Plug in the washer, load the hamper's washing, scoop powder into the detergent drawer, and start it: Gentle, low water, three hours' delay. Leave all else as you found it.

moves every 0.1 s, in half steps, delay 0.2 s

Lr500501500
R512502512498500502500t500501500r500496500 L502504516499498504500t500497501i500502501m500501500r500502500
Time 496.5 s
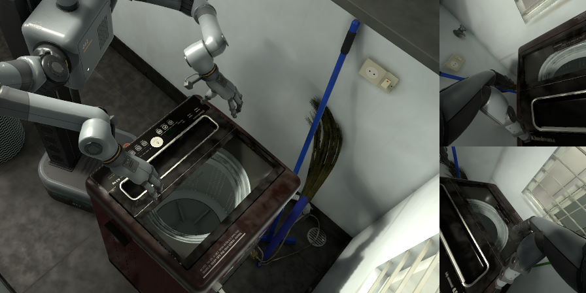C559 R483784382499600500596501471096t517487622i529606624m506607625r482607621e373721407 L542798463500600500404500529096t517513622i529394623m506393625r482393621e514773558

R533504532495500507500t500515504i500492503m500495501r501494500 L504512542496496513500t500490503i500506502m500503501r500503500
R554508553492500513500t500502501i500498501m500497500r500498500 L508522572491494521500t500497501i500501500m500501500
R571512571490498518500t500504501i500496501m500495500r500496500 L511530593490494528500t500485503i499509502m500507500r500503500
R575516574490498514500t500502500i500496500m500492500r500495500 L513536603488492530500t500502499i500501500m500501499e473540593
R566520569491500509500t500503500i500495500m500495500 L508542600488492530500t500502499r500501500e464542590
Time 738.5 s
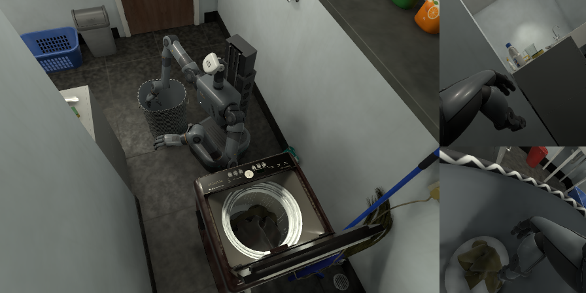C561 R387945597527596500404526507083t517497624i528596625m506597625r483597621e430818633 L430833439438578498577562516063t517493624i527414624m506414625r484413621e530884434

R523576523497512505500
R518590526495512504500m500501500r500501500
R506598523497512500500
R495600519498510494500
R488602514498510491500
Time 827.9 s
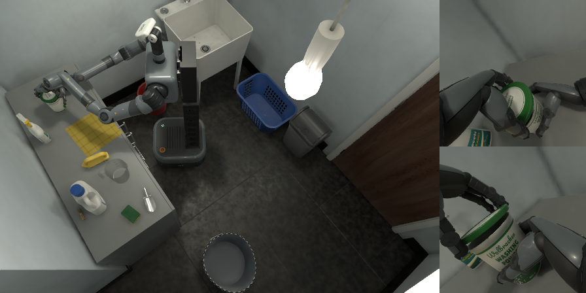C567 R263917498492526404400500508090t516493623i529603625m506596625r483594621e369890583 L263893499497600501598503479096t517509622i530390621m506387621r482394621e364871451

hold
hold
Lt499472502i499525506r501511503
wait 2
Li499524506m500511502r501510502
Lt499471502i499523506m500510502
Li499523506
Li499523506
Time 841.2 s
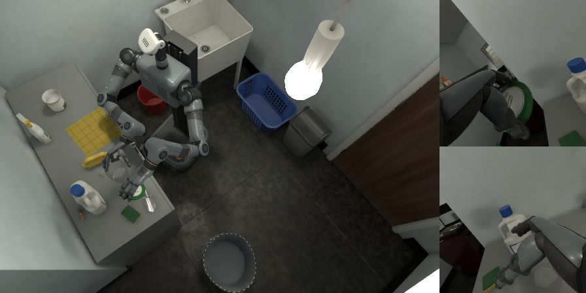C567 R396868370520553418403500476096t517487622i529602625m506607624r487540567e358879475 L429832335472587458548550572096t517509622i530389620m506387621r482394621e502873407

R496500501 B499501543
L496498501 B499501534
R496500501 B499501525
B499501516
R494500502 L496500499500502500500 B499501508
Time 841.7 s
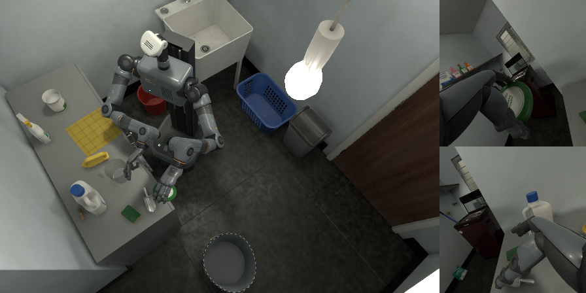C567 R421868363533553422408500461096t517487622i529602625m506607624r487540567e365879462 L459832335479587454535550579096t517509622i530389620m506387621r482394621e518873417

Lt498493501i500508503
hold
hold
hold
B500500500
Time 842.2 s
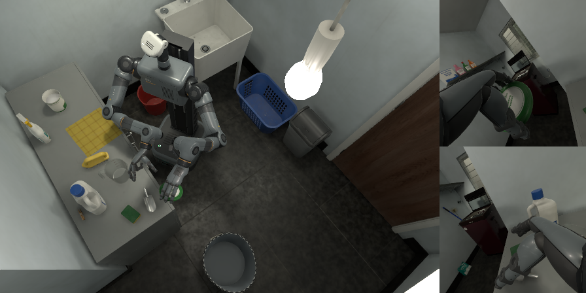C567 R423868363535553423409500459096t517487622i529602625m506607624r487540567e366879461 L462832335480587454534550579096t516510622i530389621m506387621r482394621e519873418

hold
hold
hold
hold
hold
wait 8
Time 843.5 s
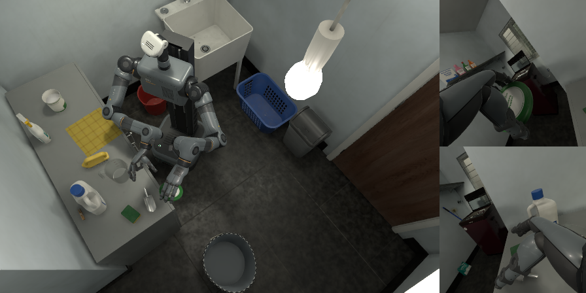C567 R424868363535553423409500459096t517487622i529602625m506607624r487540567e366879461 L462832335480587454534550579096t516510622i530389621m506387621r482394621e519873418

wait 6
Lt497493501i500508503
hold
hold
hold
Lt500492501i500507502
hold
hold
hold
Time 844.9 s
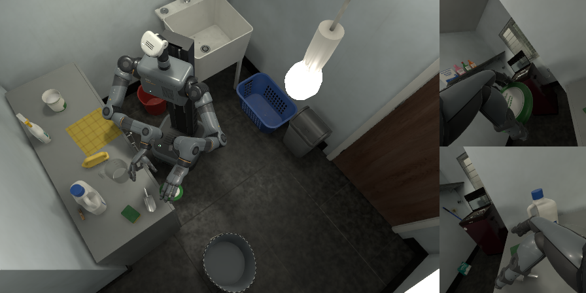C567 R424868363535553423409500459096t517487622i529602625m506607624r487540567e366879461 L462832335480587454534550579096t515510622i530390621m506387621r482394621e519873418

Li500508503
hold
hold
hold
hold
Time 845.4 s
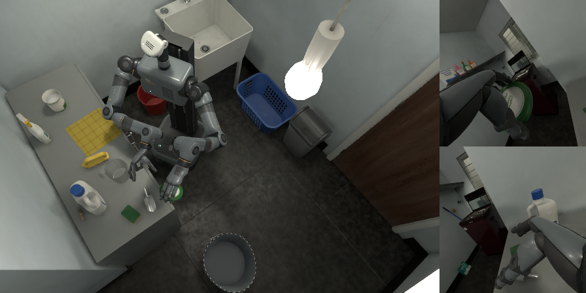C567 R424868363535553423409500459096t517487622i529602625m506607624r487540567e366879461 L462832335480587454534550579096t516509622i530389621m506387621r482394621e519873418

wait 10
Lt500493501i500508503
hold
hold
hold
R498526488500498500500t500504501i500501500m500496500
R496554476500496500500t500507502i500499500
R493576469500496500500i500497500m500494500e495518515
R493586469500496500500t500507501i500495500m500494500e495516515
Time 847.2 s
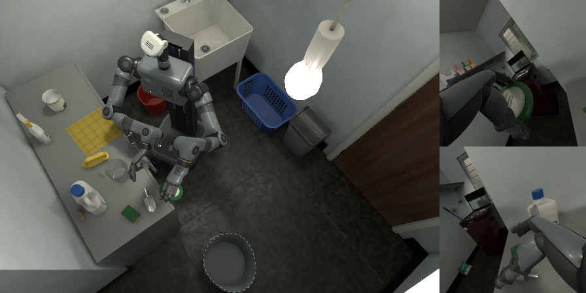C567 R423872362536553423409500458096t517489622i529602625m506605624r487540567e366881462 L463832335480586454534550579096t517509622i530389621m506387621r482394621e519873418

R490594474500496500500t500506500i500496500m500494500e497520516
R491594480500496500500i500496500m500494501e500524517
R491590488t500504500i500496500m500494501e502524516
R494580494t500505500i500496500m500495500e504520516
R495566498t500505500i500496500m500496500e505516513
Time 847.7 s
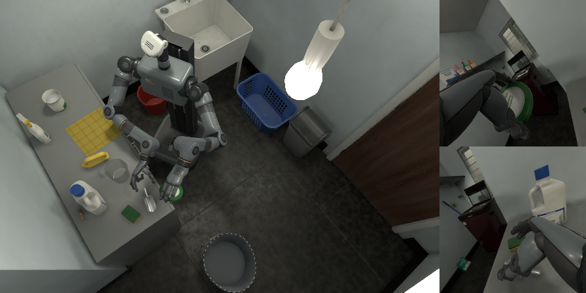C567 R421895355538553425411500455081t517499624i528595625m506596625r487540567e365887466 L462832335480587454534550579096t517509622i530389621m506387621r482394621e519873418

R496550499t500505500i500496500m500496500e503512509
R496528501t500504500i500496500m500495500
R498508501t500501500i500501500m500500499
R500500500t500506500i500498500m500498499r500500499
Rt500501500m500499500r500500501
